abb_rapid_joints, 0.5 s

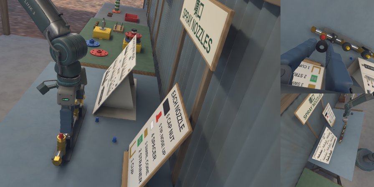R joints 37 66 66 1 49 -31, 588 -417 962, 1 2 -100, 13 99 2, 32. Torso joints 373. Base. Camera 580 -1077 1460, 29 83 -48, 96 -24 16
MoveAbsJ [37.1,65.6,65.8,1.2,48.6,-30.7], vmax, fine, tool0;
g_MoveTo 31.8;
Set_torso [373.1];
Set_base [0.0,0.0,0.0];

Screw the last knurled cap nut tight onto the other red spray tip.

MoveAbsJ [37.9,64.8,68.8,1.3,46.4,-31.4], vmax, fine, tool0;
g_MoveTo 19.6;
Set_base [0.1,-0.1,0.0];
